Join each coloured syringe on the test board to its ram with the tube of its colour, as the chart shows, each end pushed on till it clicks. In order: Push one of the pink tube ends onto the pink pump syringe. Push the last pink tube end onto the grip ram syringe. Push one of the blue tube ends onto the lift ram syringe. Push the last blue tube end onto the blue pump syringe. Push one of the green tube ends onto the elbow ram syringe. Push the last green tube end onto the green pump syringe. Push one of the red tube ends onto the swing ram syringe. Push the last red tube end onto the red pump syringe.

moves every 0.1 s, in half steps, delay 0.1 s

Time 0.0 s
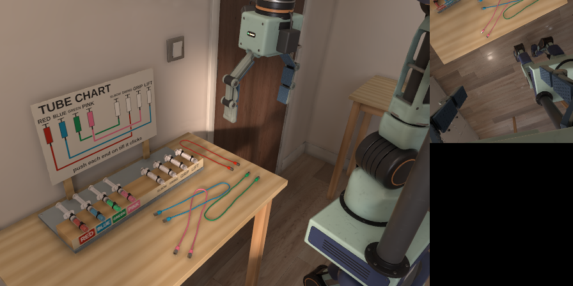C532 R524571401496600499577504564138e612517418

hold
B501502502
B503508506
B506516512
B508523518
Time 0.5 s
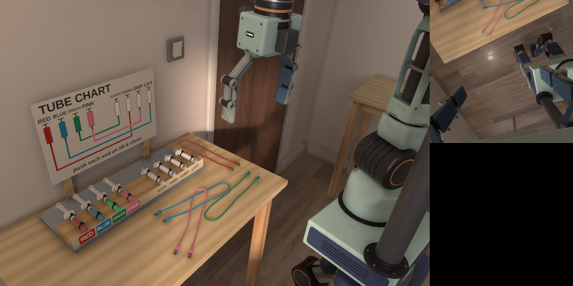C532 R522571398495600499575504566138e609517417

B510528523
B512531526
B512533527
B512532526
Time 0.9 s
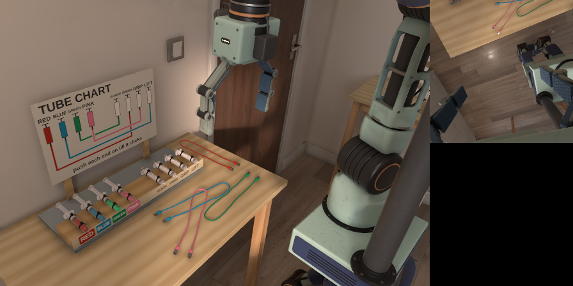C532 R509571386496600499570504571138e595517412

B511529523
B509524520
B506518515
B504511509
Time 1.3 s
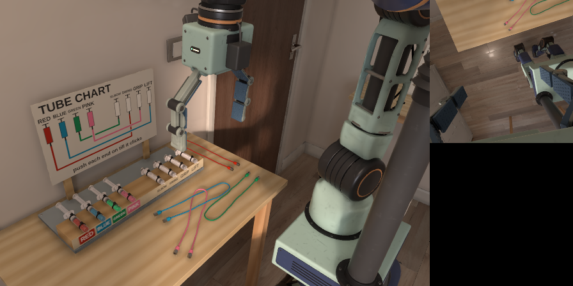C532 R500571376496600499566504575138e584517406

hold
hold
hold
hold
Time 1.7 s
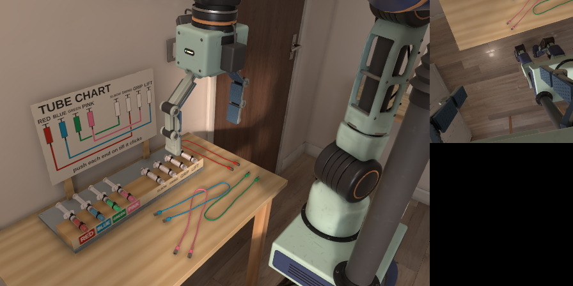C532 R500571375496600499566504575138e584517406

hold
R497524511500492500460
R494550523500482500460
R491578534500468500460
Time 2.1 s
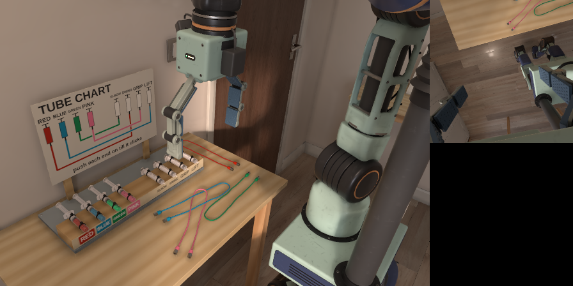C532 R499577377496600498560504580126e584517407

R488596542499454499460
R486608546500442497460
R486608546501436499460
R486608546501430501460
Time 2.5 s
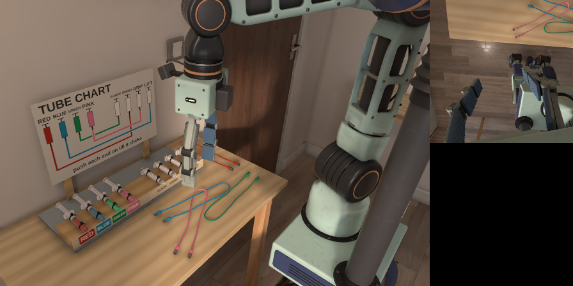C532 R496599387498600497524503597070e583517406

R488608548501424501462
R488608548500422500500
R486608546500418500500
R486608546501418501500
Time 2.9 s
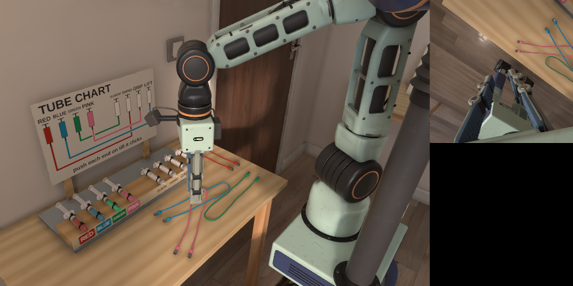C532 R493623397500600497466503594032e573517403

R486610546503420503500
R488610542501424501500
R488612539501424501500
R488614534500430503500e409526477
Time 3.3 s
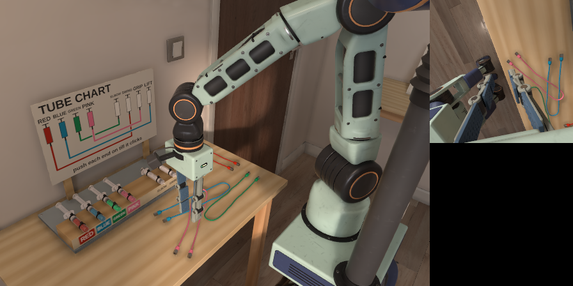C532 R491647407501600499420502560032e556520398

R491614528500436503500
R493616521501444504500
R494614514501454504500
R496592507500472503500
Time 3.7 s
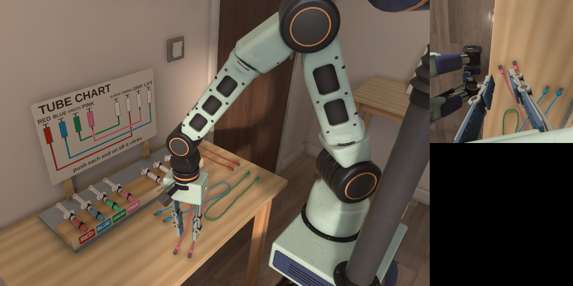C532 R490672412501600500403501523032e535528397

R499564501
R499532499
hold
hold
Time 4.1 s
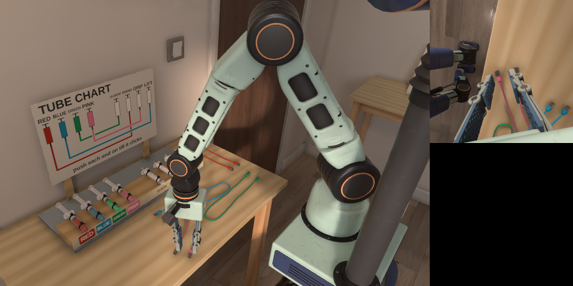C532 R489681412500600500402500518032e528533399

R501500499
R503502500
R510506507
R517512514
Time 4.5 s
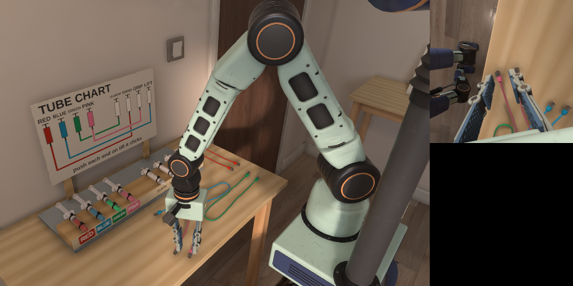C532 R490681413500600500402500518032e528533399

R514510512
hold
hold
hold
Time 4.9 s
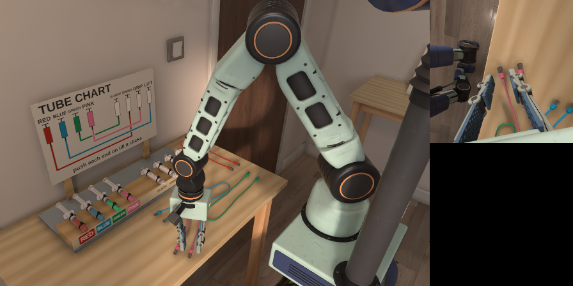C532 R492682414500600500402500518032e527533401

hold
R501504501
R501510501
R501512501
R500512500
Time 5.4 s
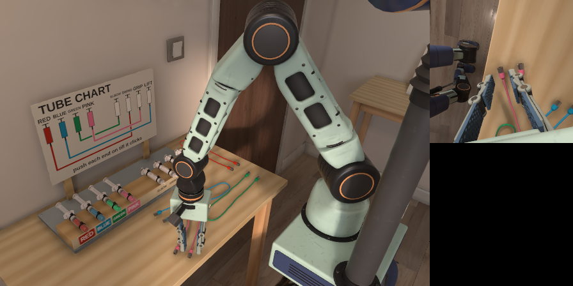C532 R492684414500600500402500518032e526534401

R499510499
R500510500
R500512500
R500512500
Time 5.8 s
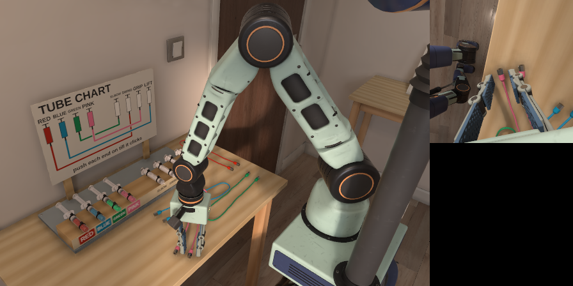C532 R492687414500600500402500518032e524535402

R500512500
R500500500
hold
R500500500
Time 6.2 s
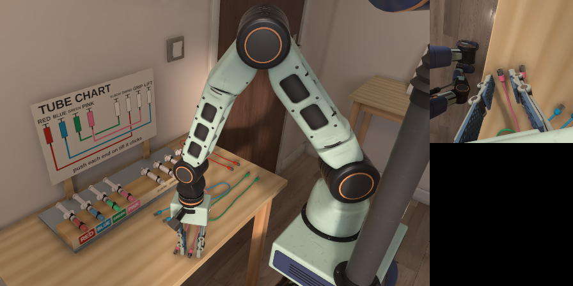C532 R492687414500600500402500518032e524536402

hold
hold
hold
R500500500500500500468
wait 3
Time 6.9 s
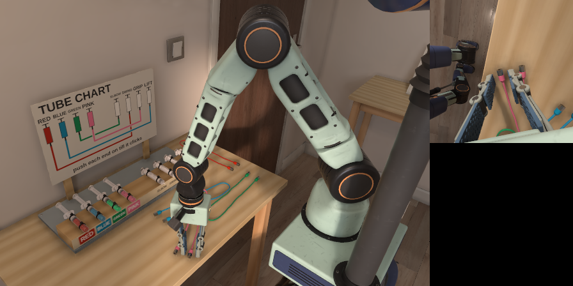C532 R492687414500600500402500518018e524536402

hold
hold
hold
hold
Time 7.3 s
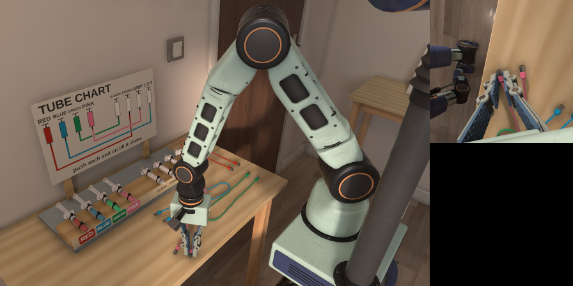C532 R492687414500600500402500518010e524536402

R500476500500506500500
R499446501500516500500
R494420506501544499500
R487410510501572499500
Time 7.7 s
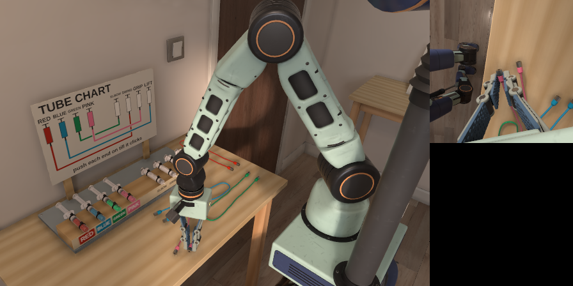C532 R492677415500600500406500534010e532530399

R470424521501584499500
R451446533501588499500e503500477
R438472540500590497500e471518478
R437490541499590499500e454528481
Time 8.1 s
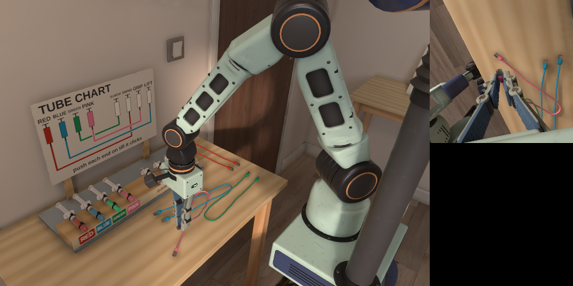C532 R483664421500600500445500584010e535529394

R437498541500590500500
R437500541501588501500
R434502544503588500500
R431508547503590500500
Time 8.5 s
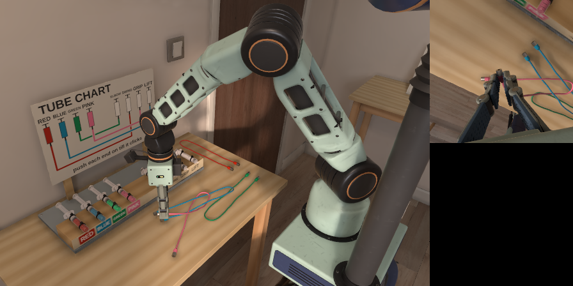C532 R469664430500600500509500600010e523537391

R427522551500588500500
R427534554501582501500e428574506
R443540544501556501500e442564509
R461536529500528503500e462546512
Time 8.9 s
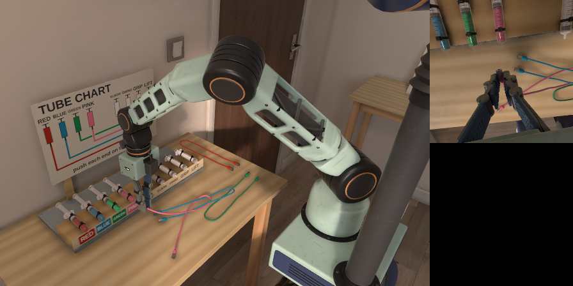C532 R454670441501600500561499579010e508552392

R481520515500510503500
hold
hold
R501500499
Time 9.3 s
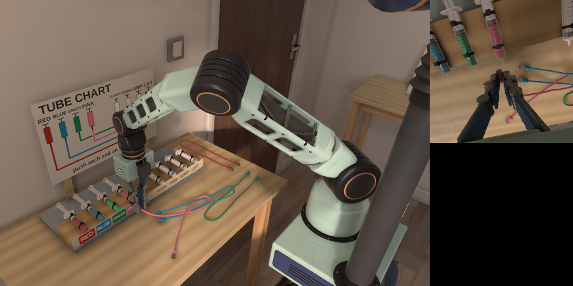C532 R452673443500600500565500576010e506555393

hold
hold
hold
hold
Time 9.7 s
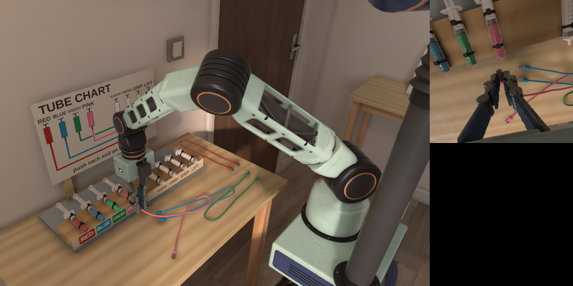C532 R452673443500600500565500576010e506555393

hold
hold
hold
hold
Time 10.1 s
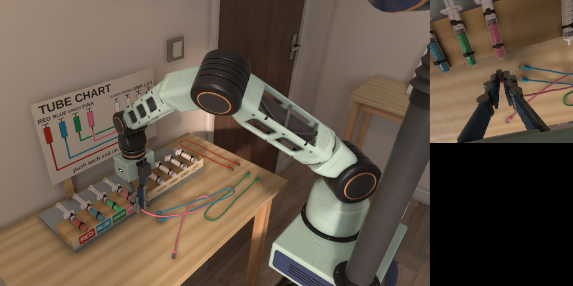C532 R452673443500600500565500576010e506555393

hold
hold
hold
hold
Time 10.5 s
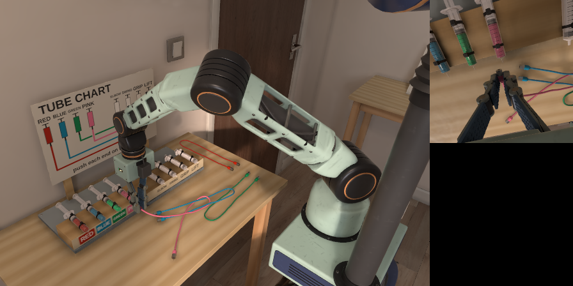C532 R452673443500600500565500576010e506555393

hold
R501500507
R504500516
R504500516
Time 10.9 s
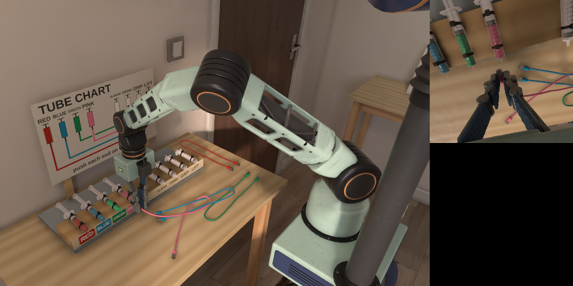C532 R452673444500600500565500576010e506555394

R501500513
R497500508
R493500507
R490500507
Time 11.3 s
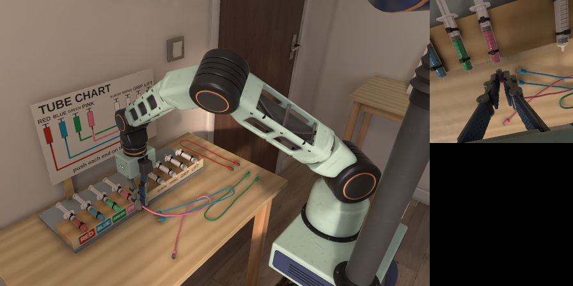C532 R452673446500600500565500576010e505555395

R490500510
hold
hold
hold
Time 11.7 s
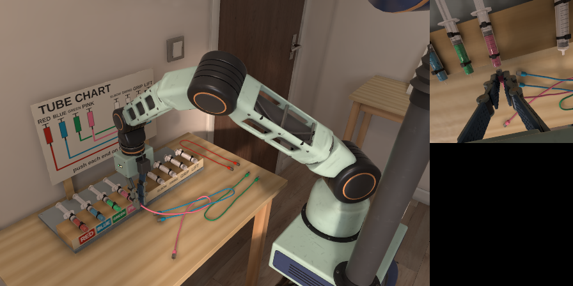C532 R451673447501600500565500576010e505556396

R489500508
R483500514
R481500515
R481500515
R483500514
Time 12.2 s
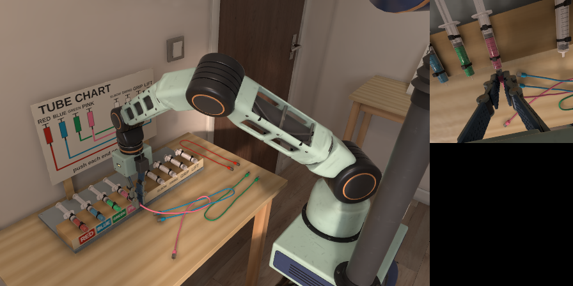C532 R450673448502600499565500576010e503558398

hold
hold
hold
R496498504
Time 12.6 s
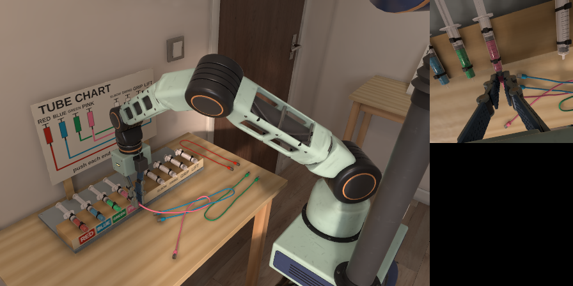C532 R449673448502600499565500576010e503558398

R501498499
R503498497
R503498497
hold
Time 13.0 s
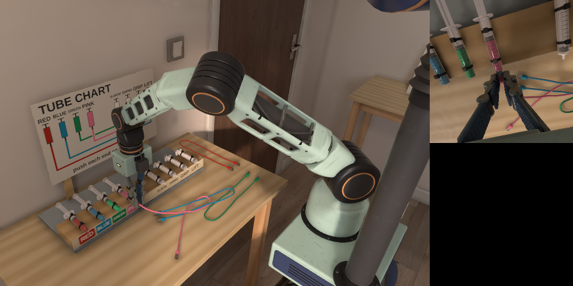C532 R450673448500600500565500576010e504557397

hold
hold
hold
hold
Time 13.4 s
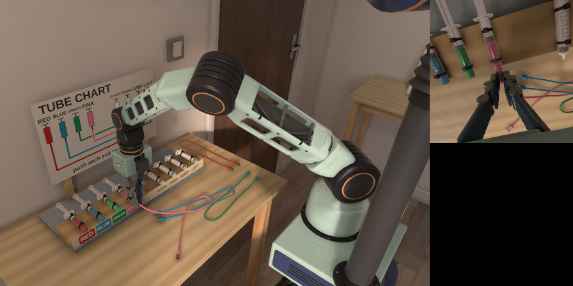C532 R450673448500600500565500576010e504557397

hold
hold
hold
hold
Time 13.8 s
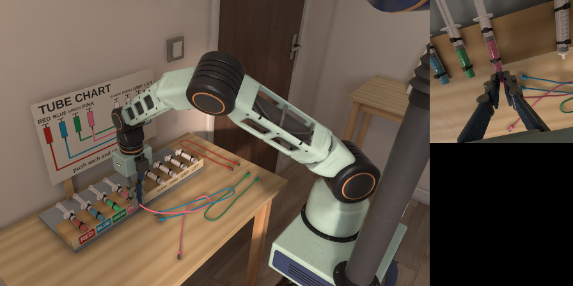C532 R450673448500600500565500576010e504557397

hold
hold
hold
hold
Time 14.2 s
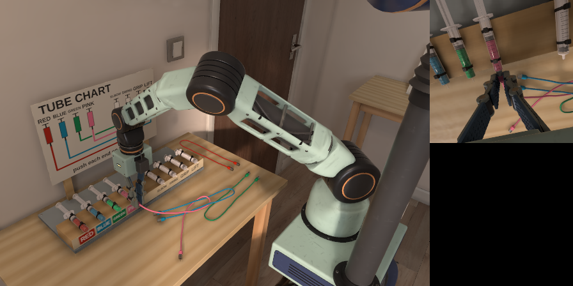C532 R450673448500600500565500576010e504557397

hold
hold
hold
hold
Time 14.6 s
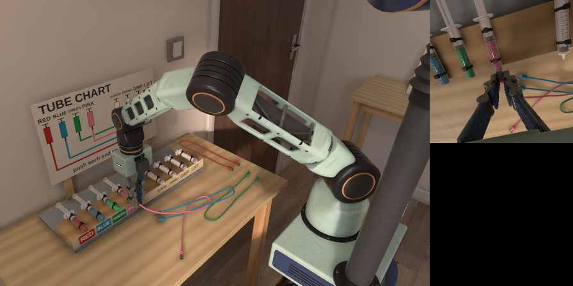C532 R450673448500600500565500576010e504557397

hold
hold
hold
hold
